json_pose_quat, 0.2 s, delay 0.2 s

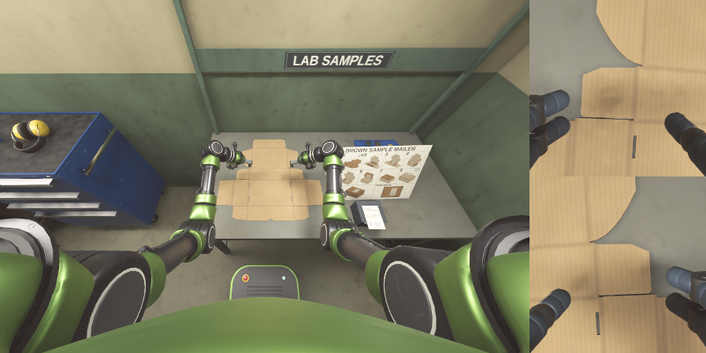R 653 -193 112, 33 9 -94, 3 -100 -8, 75, tips 0 -47 146, 12 46 147, -12 46 147. L 653 127 113, 32 -9 -94, -2 -100 8, 75, tips 0 47 146, 12 -46 147, -12 -46 147. Base. Head 0 58. Camera 104 0 887, 53 0 -85, 0 -100 0
{"right": {"position": [0.653, -0.193, 0.112], "rotation": [0.042, -0.985, -0.007, -0.166], "gripper": 0.075, "thumb": [0.000, -0.047, 0.146], "index": [0.012, 0.046, 0.147], "middle": [-0.012, 0.046, 0.147]}, "left": {"position": [0.653, 0.127, 0.113], "rotation": [0.044, 0.986, -0.005, 0.163], "gripper": 0.075, "thumb": [0.000, 0.047, 0.146], "index": [0.012, -0.046, 0.147], "middle": [-0.012, -0.046, 0.147]}, "base": [0.000, 0.000, 0.000], "head": [-0.001, 1.012]}

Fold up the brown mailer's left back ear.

{"right": {"position": [0.652, -0.191, 0.048], "gripper": 0.076, "index": [0.012, 0.045, 0.147], "middle": [-0.012, 0.045, 0.147]}, "left": {"position": [0.651, 0.129, 0.049], "gripper": 0.076}}
